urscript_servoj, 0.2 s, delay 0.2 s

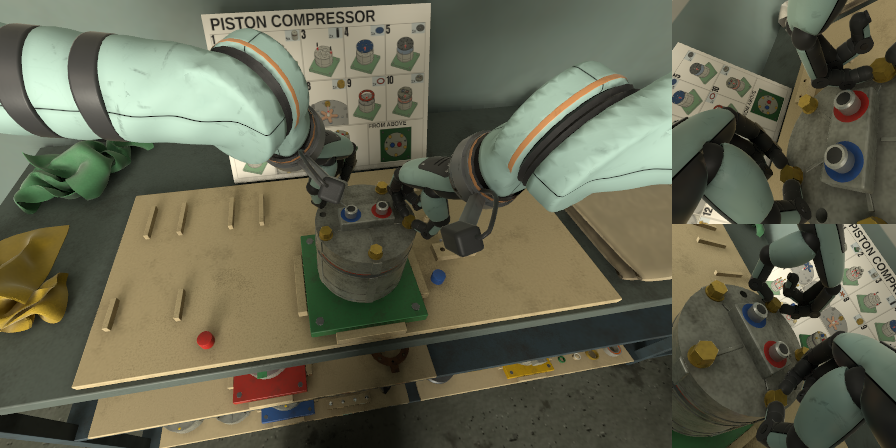R joints 128 74 -99 135 90 -62 85, 447 -99 163, 1 -1 -100, 86 50 0, 3, tips 15 27 90, 15 48 91, 6 36 59. L joints 114 52 -81 116 93 -74 84, 495 -5 162, 0 0 -100, -83 55 0, 5, tips 14 -26 90, 15 -51 91, 5 -36 62. Torso joints 155. Base. Head -1 37. Camera 206 -3 460, 63 -1 -78, -2 -100 0
servoj([2.2344, 1.2921, -1.7329, 2.3646, 1.5759, -1.0826, 1.4810]) # right
rq_move(245) # right
set_thumb([0.015, 0.027, 0.090]) # right
set_index([0.015, 0.048, 0.091]) # right
set_middle([0.006, 0.036, 0.059]) # right
servoj([1.9919, 0.9145, -1.4163, 2.0239, 1.6230, -1.2890, 1.4643]) # left
rq_move(238) # left
set_thumb([0.014, -0.026, 0.090]) # left
set_index([0.015, -0.051, 0.091]) # left
set_middle([0.005, -0.036, 0.062]) # left
set_torso([0.155])
set_base([0.000, 0.000, 0.0000])
set_head([-0.0168, 0.6456])

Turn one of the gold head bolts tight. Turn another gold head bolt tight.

servoj([2.4912, 0.9940, -1.9244, 2.3217, 1.8264, -1.5114, 2.5197]) # right
rq_move(255) # right
set_thumb([0.015, 0.033, 0.087]) # right
set_index([0.017, 0.042, 0.088]) # right
set_middle([0.006, 0.036, 0.054]) # right
servoj([1.7749, 0.9012, -1.1962, 1.8025, 2.0871, -1.1811, 0.2323]) # left
rq_move(255) # left
set_thumb([0.015, -0.033, 0.088]) # left
set_index([0.016, -0.046, 0.089]) # left
set_middle([0.005, -0.036, 0.057]) # left
set_base([0.000, 0.000, -0.0005])
